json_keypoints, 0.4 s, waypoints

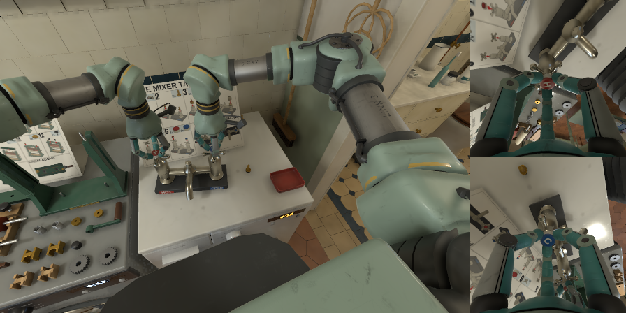R 526 -131 1022, 0 0 -100, -42 91 0, 18, tips 0 -17 146, 14 10 146, -16 8 146. L 577 41 1022, 0 0 -100, -62 -79 0, 18, tips 0 16 146, 15 -8 146, -15 -10 146. Base. Head -22 49. Camera 100 -30 1479, 61 -25 -75, -38 -93 0
{"right": {"points": [526.1, -131.0, 1141.9, 534.1, -148.5, 1021.9, 517.8, -113.6, 1021.9], "thumb": [0.0, -16.8, 145.9], "index": [14.2, 9.8, 146.0], "middle": [-15.8, 7.9, 145.8]}, "left": {"points": [577.6, 40.6, 1142.5, 565.3, 26.0, 1022.5, 588.9, 56.0, 1022.5], "thumb": [0.0, 16.1, 146.2], "index": [15.2, -8.5, 146.0], "middle": [-14.8, -10.0, 145.8]}, "base": [0.0, 0.0, 0.000], "head": [-0.387, 0.850]}

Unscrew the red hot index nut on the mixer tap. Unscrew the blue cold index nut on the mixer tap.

{"right": {"points": [526.6, -131.4, 1142.4, 538.5, -131.7, 1022.4, 514.9, -131.1, 1022.4], "thumb": [0.0, -1.1, 137.8], "index": [-4.9, -3.2, 134.0], "middle": [4.9, -2.8, 133.5]}, "left": {"points": [577.9, 41.8, 1143.2, 582.8, 31.4, 1023.2, 572.6, 52.6, 1023.2], "thumb": [0.0, -0.2, 137.6], "index": [-6.1, 3.0, 132.7], "middle": [4.7, 2.2, 133.4]}, "head": [-0.386, 0.849]}
